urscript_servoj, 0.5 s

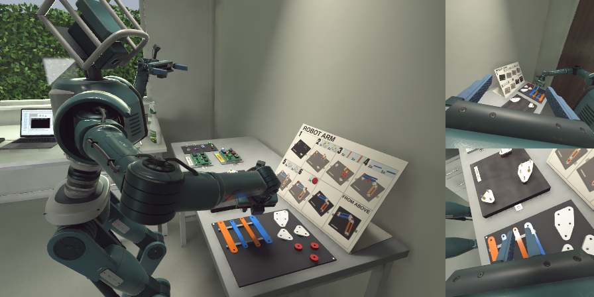R joints 82 71 -100 100 -59 52 -67, 452 -264 74, 12 61 -78, 98 -18 0, 23. L joints 5 57 56 132 -56 71 -15, 305 278 453, 59 -81 -7, -81 -58 -12, 110. Torso joints 374. Base. Camera 170 -864 523, 28 89 -36, 96 -29 2
servoj([1.4343, 1.2385, -1.7403, 1.7396, -1.0317, 0.9158, -1.1704]) # right
rq_move(203) # right
servoj([0.0918, 1.0001, 0.9716, 2.3118, -0.9718, 1.2390, -0.2545]) # left
rq_move(0) # left
set_torso([0.374])
set_base([0.000, 0.000, 0.0000])

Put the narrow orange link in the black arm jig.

servoj([1.4215, 1.2206, -1.7846, 1.5542, -0.9025, 1.0878, -1.5385]) # right
servoj([0.0951, 1.0076, 0.9706, 2.3083, -0.9696, 1.2364, -0.2514]) # left
set_torso([0.372])
